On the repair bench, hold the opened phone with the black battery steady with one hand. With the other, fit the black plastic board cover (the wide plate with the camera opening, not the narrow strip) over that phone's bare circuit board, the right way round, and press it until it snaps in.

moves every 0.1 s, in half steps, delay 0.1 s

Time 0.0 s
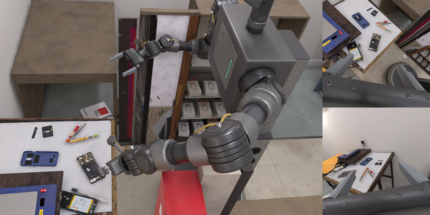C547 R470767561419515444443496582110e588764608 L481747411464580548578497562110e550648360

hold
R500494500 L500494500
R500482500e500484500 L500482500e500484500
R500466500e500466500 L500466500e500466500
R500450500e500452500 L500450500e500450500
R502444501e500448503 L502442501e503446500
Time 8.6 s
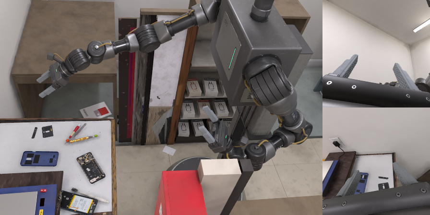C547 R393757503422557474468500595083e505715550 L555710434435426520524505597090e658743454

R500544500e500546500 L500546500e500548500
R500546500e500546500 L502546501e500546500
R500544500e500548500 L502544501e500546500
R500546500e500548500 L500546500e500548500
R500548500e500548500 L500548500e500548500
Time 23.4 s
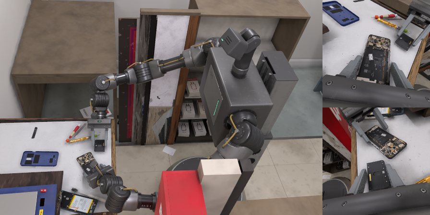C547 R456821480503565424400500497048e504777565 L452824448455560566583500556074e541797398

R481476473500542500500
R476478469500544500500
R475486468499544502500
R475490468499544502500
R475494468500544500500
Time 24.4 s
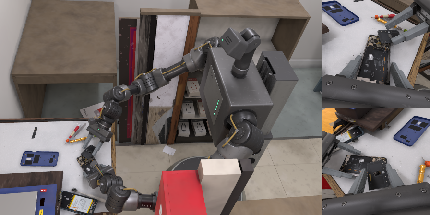C547 R444817465451565442424501565048e513791557 L452824448455560566583500556074e541797398

R479520475502544501500
R484524481502542501500
R491518489502528501500
R495508496
hold
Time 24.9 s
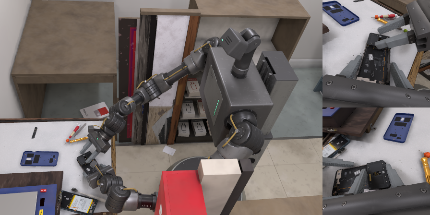C547 R441820462438565457443500582048e515792550 L452824448455560566583500556074e541797398

hold
R500504500500502500500
R499508502
R500510503
R502508501500500500515
R500506500500500500508
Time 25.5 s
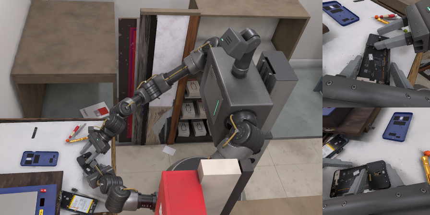C547 R440822462437565458444500583048e515792550 L452824448455560566583500556074e541797398

hold
hold
R501498498
R500492500
R500486500
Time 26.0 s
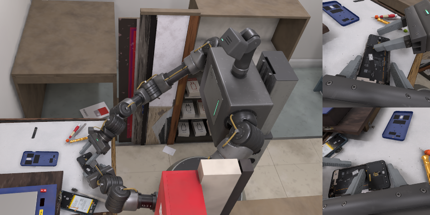C547 R440822462437565458444500583056e515792550 L452824448455560566583500556074e541797398

R500486500
hold
hold
hold
R500500500500500500495
R503500500502498501500
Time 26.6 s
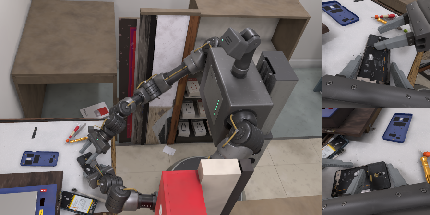C547 R440820462437565458444500583056e515792550 L452824448455560566583500556074e541797398

hold
R503502500500498500495
R500502500
R500504500500500500495
R500506500
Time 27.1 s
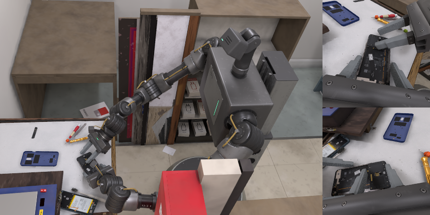C547 R441821462437565457443500582046e515792550 L452824448455560566583500556074e541797398

R500508500500500500495
R500510500
R500510500500500500495
R502510501
R500512503500500500495
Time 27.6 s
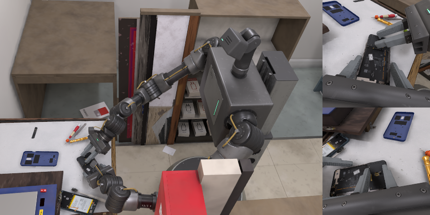C547 R441822461437565457443500582031e515792550 L452824448455560566583500556074e541797398

hold
R499512502501500498497
hold
hold
hold
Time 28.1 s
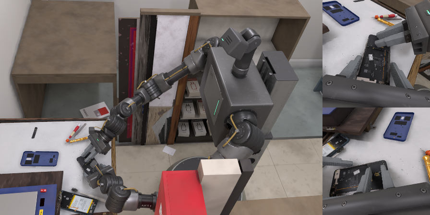C547 R441822461437564457443500582023e515792550 L452824448455560566582500557074e541797398

R500496503 L500500500498502499516
R501480508503500500540e501502498
R505458538501500498540
R514446570500500500540 L502496501500498500500
R518446599500500500540 L499480507502496501500
R522456605500500500538e522528555 L498462514502490501500e503496487
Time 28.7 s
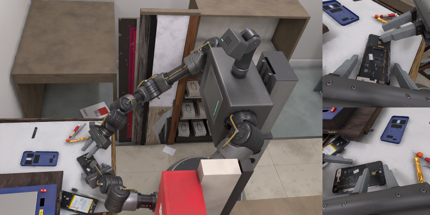C547 R442816467437565457443500582042e516794554 L452824448455560566583500556090e541797398

R518462594e520524538 L501444527502480501500e511500481
R515470575e516518524 L510434537503468503500e519512490
R507480545 L517434545505466504500
L516440543505468504500
L510464529503480503500
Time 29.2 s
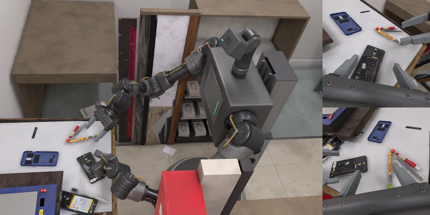C547 R446807487437565457443500582080e520799563 L454810456441558557569500572090e544800397

L504484511502490501500
hold
hold
R502500501
hold
